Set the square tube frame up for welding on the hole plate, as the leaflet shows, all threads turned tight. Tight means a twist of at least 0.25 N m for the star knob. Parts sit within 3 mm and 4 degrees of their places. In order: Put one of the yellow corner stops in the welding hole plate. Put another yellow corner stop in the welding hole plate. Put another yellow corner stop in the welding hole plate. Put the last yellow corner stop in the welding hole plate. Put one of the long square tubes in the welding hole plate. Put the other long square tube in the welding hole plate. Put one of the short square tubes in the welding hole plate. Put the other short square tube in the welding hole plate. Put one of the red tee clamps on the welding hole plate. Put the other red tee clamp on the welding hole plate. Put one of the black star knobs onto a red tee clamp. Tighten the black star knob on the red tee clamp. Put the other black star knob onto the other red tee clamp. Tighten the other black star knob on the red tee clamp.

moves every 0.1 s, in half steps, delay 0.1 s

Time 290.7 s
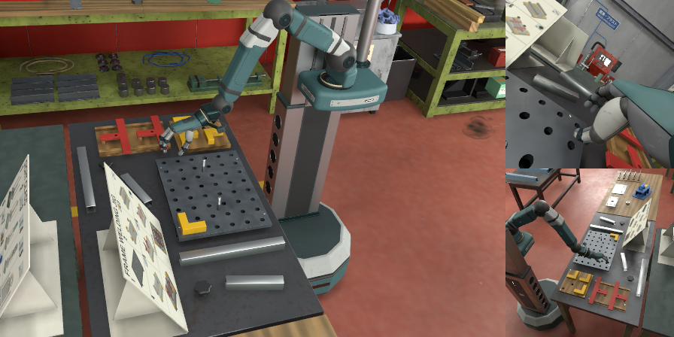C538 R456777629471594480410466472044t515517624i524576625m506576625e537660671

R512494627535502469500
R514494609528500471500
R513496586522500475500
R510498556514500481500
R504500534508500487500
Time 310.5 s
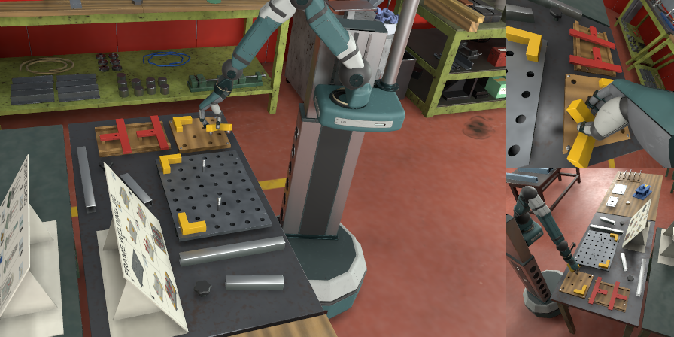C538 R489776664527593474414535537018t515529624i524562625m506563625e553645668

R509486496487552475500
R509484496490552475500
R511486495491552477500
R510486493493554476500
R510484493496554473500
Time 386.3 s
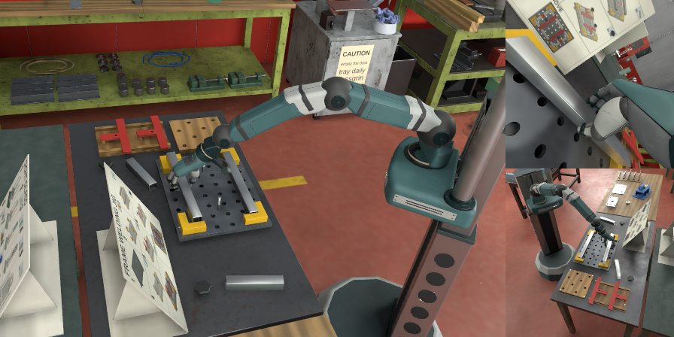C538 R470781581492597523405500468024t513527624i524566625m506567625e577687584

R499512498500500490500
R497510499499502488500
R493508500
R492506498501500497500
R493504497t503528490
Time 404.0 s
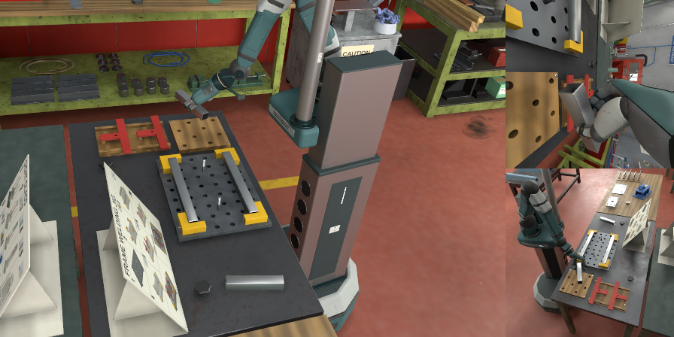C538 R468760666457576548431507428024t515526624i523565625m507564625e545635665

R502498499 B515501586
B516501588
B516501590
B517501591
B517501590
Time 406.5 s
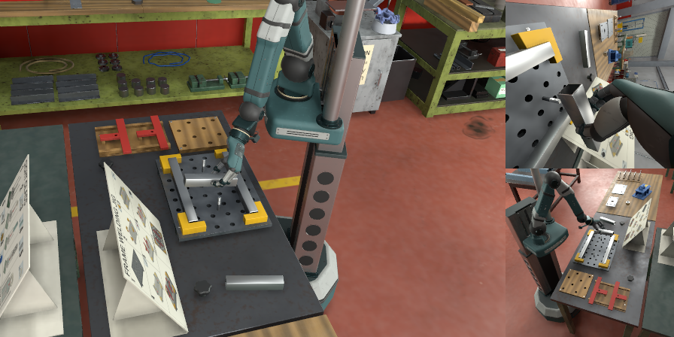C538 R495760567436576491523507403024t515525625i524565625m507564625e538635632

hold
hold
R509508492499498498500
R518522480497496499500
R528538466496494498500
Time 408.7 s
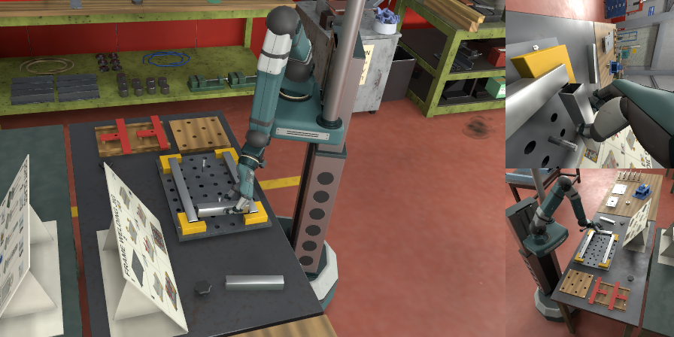C538 R506778555439577481531501405024t515525624i524565625m507564625e536649613

R508504504501500497500
R504504502503500498500t503527491m498483491
R501506502505500497500
R503506501505502497500
R500512500507502495500
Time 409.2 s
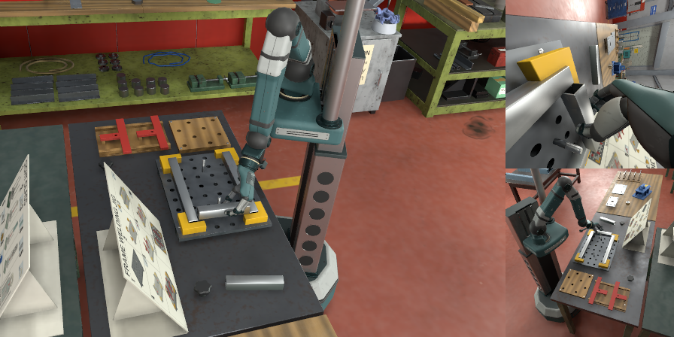C538 R507780555440579483531503405024t515525624i524565625m506564625e536650612

R500518500509500496500
R501520497509500496500
R499516496
R499512496503502498500
R501508497
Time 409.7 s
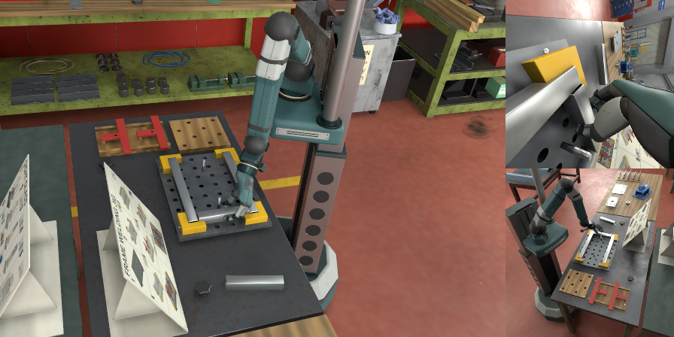C538 R507784555443581489530508405024t515525624i524565625m506563624e535653610

R501506497500500500500
hold
hold
Rt502522494i499492498m500488495
R501500497t500507499i500497500m500496499
Rt500499500i500501500m500501500
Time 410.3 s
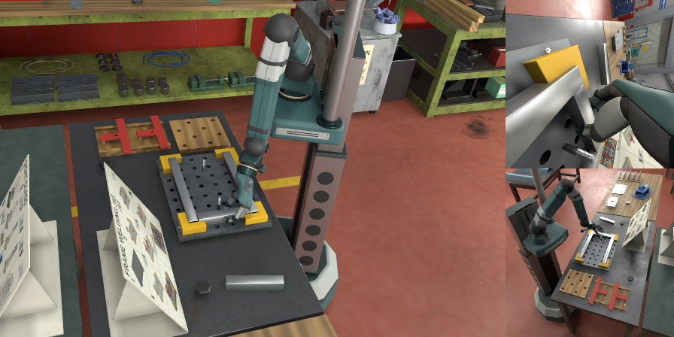C538 R507785555443581489530508405025t515524625i524565625m506563625e535653610

Rt500497500i500503500m499503500
Rt500496500i500505500m500505500
R500500500t500494499i500510500m500511500
Ri500508500
Rt500498500m500506500
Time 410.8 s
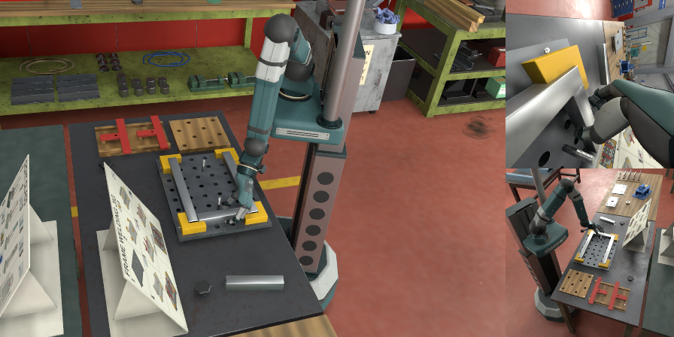C538 R507785554443581488530508405041t515517624i524573625m506573625e535653610

Rt500501500
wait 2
R500484500t500498500i500503500m500503500
R499468498
R497464492
R494468480
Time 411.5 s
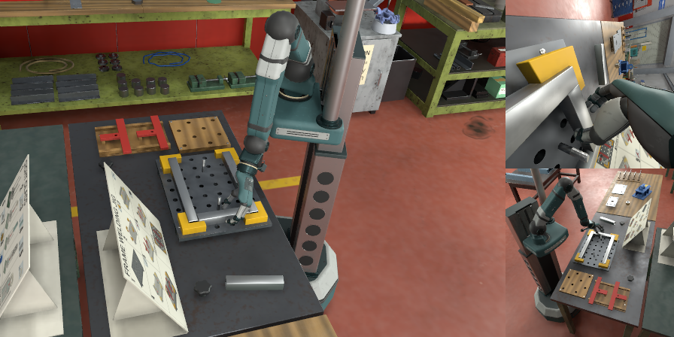C538 R507781554443581488530508405046t515516624i524577625m506577625e536650613

R490480461500498500500
R485492443
R478498415503496501500
R474496392
R473496380500496500500
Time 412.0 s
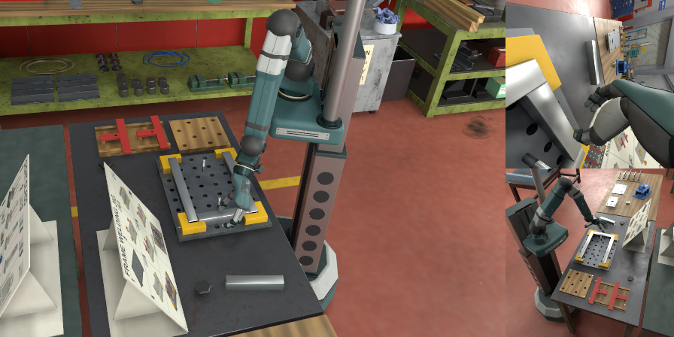C538 R503778539443581488532509406047t515516624i524578625m506578625e535654609

R476496376500494500500
R479496374501494502500
R480496373501494502500
R482498374
R486498381498496501500
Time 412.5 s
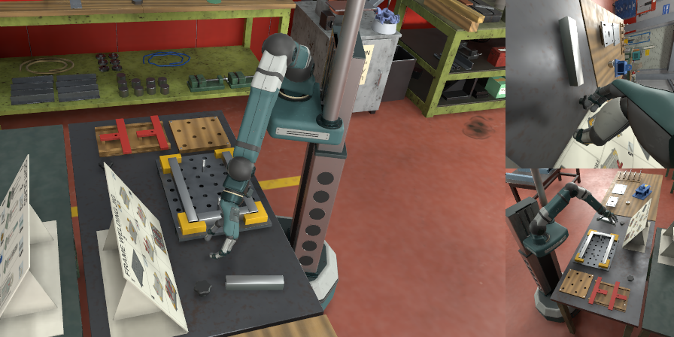C538 R496777506443581487536511408047t515516624i524578625m506578625e534671597

R491498402498496501500
R494496424498496501500
R496498452
R500498471498498501500
hold
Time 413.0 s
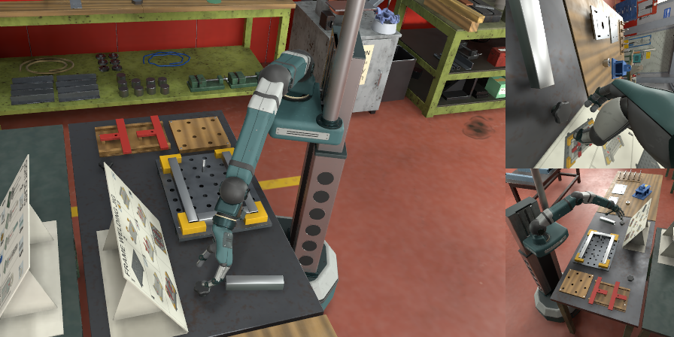C538 R493776486443581486539511408047t515516624i524578625m506578625e533686591

hold
R500500500
R500500500
hold
B495500498
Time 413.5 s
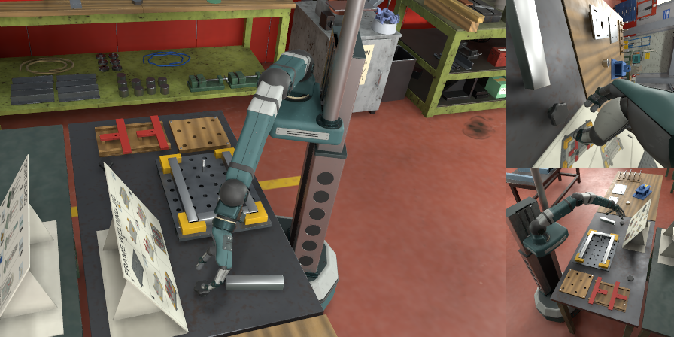C538 R493776484443581486539511409047t515516624i524578625m506578625e533687591

B486500494
B476500489
B466501484
B457501479
B450501477
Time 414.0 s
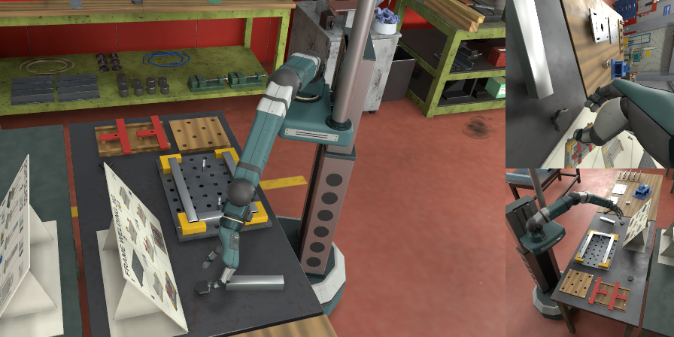C538 R499776487443581488535511407047t515516624i524578625m506578625e544687592

B443501475
R498500501 B437502471
B433502469
B431502469
B429502469
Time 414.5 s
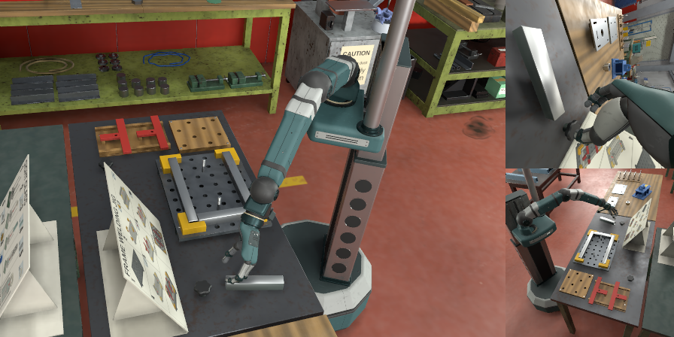C538 R513776492441581494525511404047t515516624i524578625m506578625e569687592

B429502468
B431502469
B435502471
B440502473
B446502476
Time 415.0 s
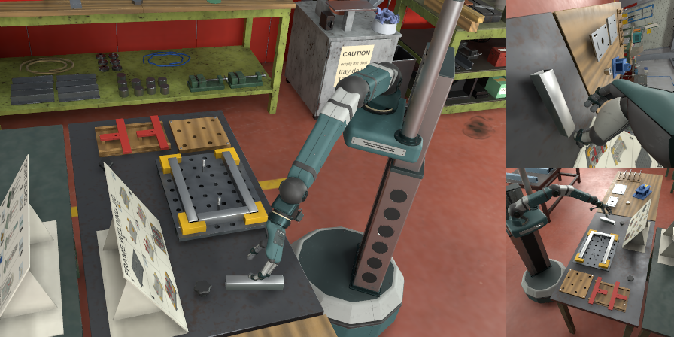C538 R529776497441581501514511402047t515516624i524578625m506578625e595687589

R500498500 B452501479
B461501484
R502500499 B470501487
B480501492
B490500497
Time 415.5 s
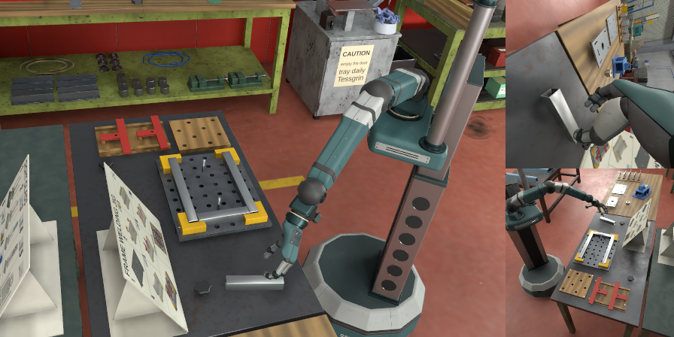C538 R538776498441581504508511401047t515516624i524578625m506578625e609687586

hold
hold
hold
hold
R496514501 B500500500
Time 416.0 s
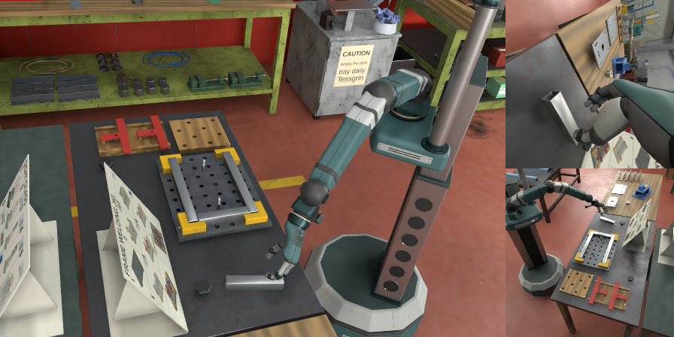C538 R538776497441581504508511401047t515516624i524578625m506578625e610687586

R488530501501500502500
R483548500
R482558498501500502500
R487554499
R496544501
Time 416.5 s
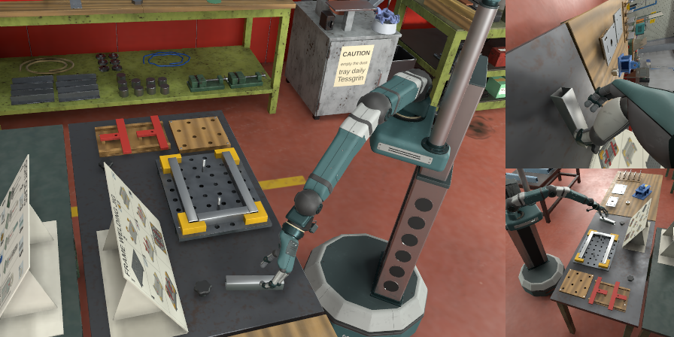C538 R535788497441580505508512401047t515516624i524578625m506578625e608699585

R498530501
R500520500
hold
hold
R501500502
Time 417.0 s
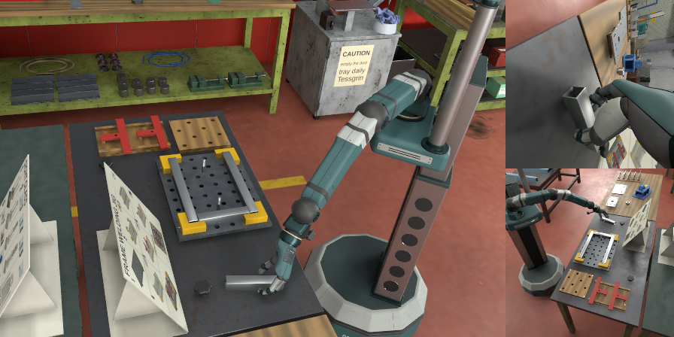C538 R535793497440580505508512401047t515516624i524578625m506578625e608703584

hold
Rt500506500i500495500m500496500
hold
Rm500496500
Rt500504500i500496500m500496500
Rt500503500i500496500m500496500
